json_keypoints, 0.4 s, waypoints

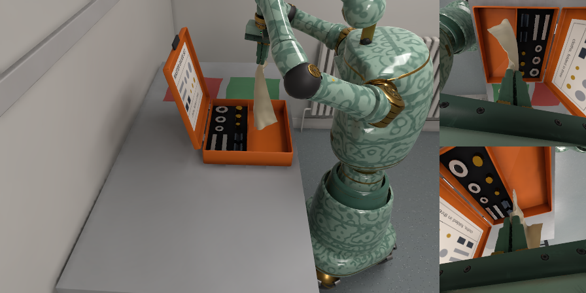R 452 -87 284, 10 43 -90, -99 11 -6, 2. L 462 100 377, 7 -11 -99, 98 -19 9, 2. Base. Camera 472 1160 861, 10 -78 -62, -99 -11 -2
{"right": {"points": [439.9, -138.5, 391.9, 463.1, -88.5, 284.7, 441.3, -86.1, 283.4]}, "left": {"points": [453.8, 113.5, 496.0, 472.7, 98.1, 377.9, 450.9, 102.2, 376.0]}, "base": [0.0, 0.0, 0.000]}

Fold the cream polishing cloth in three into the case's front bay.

{"right": {"points": [436.1, -129.1, 422.6, 453.5, -98.3, 307.5, 433.6, -97.1, 306.5]}, "left": {"points": [445.5, 135.9, 475.0, 458.8, 103.8, 359.7, 438.9, 106.0, 358.6]}, "base": [-0.1, -0.1, 0.000]}
